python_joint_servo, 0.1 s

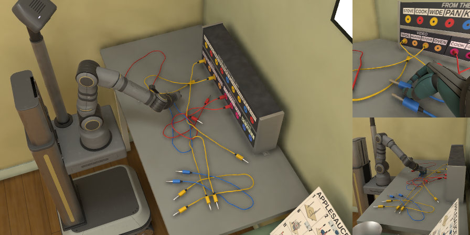R joints 4 0 -18 128 68 49 -58, 437 16 16, -3 61 -79, 100 5 0, 3, tips 13 28 104, 13 50 105, 5 37 58. Torso joints 390. Base. Camera 3 -1335 1580, 20 61 -77, 94 -34 -2
arm.servo_j([0.069, 0.005, -0.321, 2.234, 1.179, 0.858, -1.014])
arm.gripper.move(0.003)
arm.move_thumb(0.013, 0.028, 0.104)
arm.move_index(0.013, 0.050, 0.105)
arm.move_middle(0.005, 0.037, 0.058)
torso.move(0.390)
base.move(0.000, 0.000, 0.000)

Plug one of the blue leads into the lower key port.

arm.servo_j([0.065, -0.108, -0.303, 2.205, 1.038, 0.829, -0.766])
arm.gripper.move(0.000)
arm.move_thumb(0.014, 0.034, 0.102)
arm.move_index(0.014, 0.045, 0.103)
arm.move_middle(0.005, 0.037, 0.057)
